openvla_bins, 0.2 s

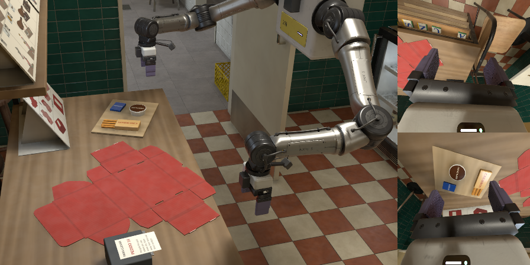R -210 -266 1970, -2 86 52, 29 50 -82, 94. L 160 190 1361, -2 86 52, 29 50 -82, 94. Base. Camera 1022, 2 -86 -51

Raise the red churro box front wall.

128 128 128 128 128 128 255 128 128 128 128 128 128 255 129 153 143
